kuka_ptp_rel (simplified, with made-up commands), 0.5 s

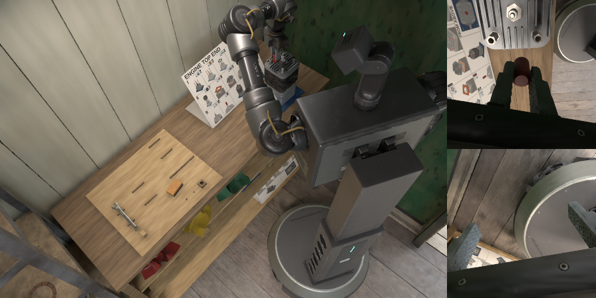R joints 17 28 -123 58 0 -25 -136, 106 -323 537, 0 0 -100, -97 26 0, 110. L joints 114 4 -115 81 -70 27 -91, 569 66 1183, 0 0 -100, -98 -21 0, 19. Torso joints 889. Base. Camera -494 492 2332, 52 -7 -85, -28 -96 -9

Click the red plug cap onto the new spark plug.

R: PTP_REL {A1 0.01, A2 0.00, A3 0.01, A4 0.04, A5 -0.02, A6 -0.07, A7 0.00}
L: PTP_REL {A1 0.58, A2 -10.20, A3 -4.53, A4 -17.59, A5 -1.48, A6 9.02, A7 -7.37}
L: GRIP(13.5)
